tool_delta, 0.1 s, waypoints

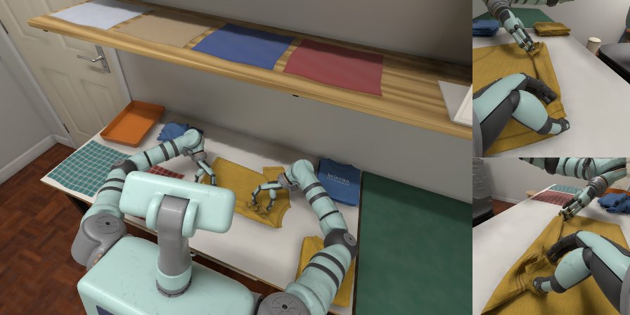R 139 806 493, -24 79 -57, -90 4 43, 40, tips 13 13 104, 18 66 105, 3 65 105. L -98 813 567, -27 70 -66, -96 -13 26, 40, tips 13 -13 105, 18 -65 106, 4 -66 105. Base. Camera 1641, 4 74 67, 100 -5 0

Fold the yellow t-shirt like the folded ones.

R499501499500501499501t500499500i500500500m500500500 L499500500500500500499t500500500i500500500m500499500 B500500500
